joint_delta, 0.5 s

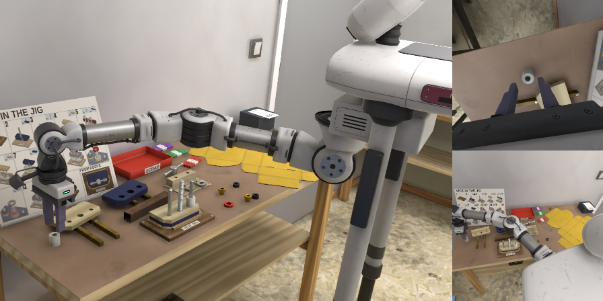R joints -13 95 -98 46 -81 89 -21, 794 409 880, -1 0 -100, 99 -17 -1, 39. Torso joints 601. Base. Camera -76 1175 1547, 44 -82 -37, -86 -50 9

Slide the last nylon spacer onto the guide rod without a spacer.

R496487494495493485498500 B500500500
